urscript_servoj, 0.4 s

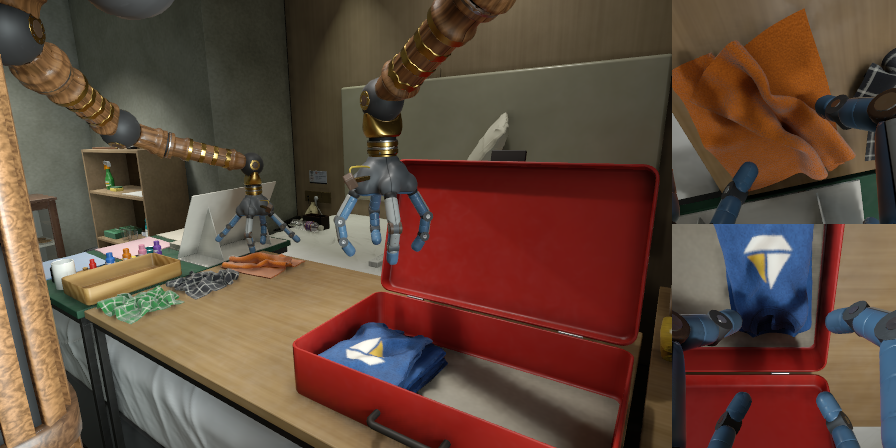R joints 63 98 -118 127 79 -63 19, 514 -305 257, 0 0 -100, 69 73 0, 115, tips 0 -68 179, 67 0 179, 0 67 179, -67 0 179. L joints 47 67 -99 65 72 -73 53, 766 399 93, -1 0 -100, -86 -51 1, 90, tips 0 55 179, 146 0 158, 0 -55 179, -146 0 157. Torso joints 498. Base. Camera -184 -768 502, 75 63 -23, 64 -77 -4
servoj([1.0921, 1.7034, -2.0561, 2.2153, 1.3754, -1.1020, 0.3243]) # right
rq_move(105) # right
set_thumb([0.000, -0.068, 0.179]) # right
set_index([0.067, 0.000, 0.179]) # right
set_middle([0.000, 0.067, 0.179]) # right
set_ring([-0.067, 0.000, 0.179]) # right
servoj([0.8243, 1.1625, -1.7211, 1.1370, 1.2523, -1.2814, 0.9321]) # left
rq_move(137) # left
set_thumb([0.000, 0.055, 0.179]) # left
set_index([0.146, 0.000, 0.158]) # left
set_middle([0.000, -0.055, 0.179]) # left
set_ring([-0.146, 0.000, 0.157]) # left
set_torso([0.498])
set_base([0.000, 0.000, 0.0000])

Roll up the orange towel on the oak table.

servoj([1.0928, 1.7041, -2.0549, 2.2158, 1.3768, -1.1022, 0.3235]) # right
set_ring([-0.068, 0.000, 0.179]) # right
servoj([0.7707, 1.1094, -1.7461, 1.0089, 1.2446, -1.1965, 0.8929]) # left
set_base([0.000, 0.000, 0.0003])
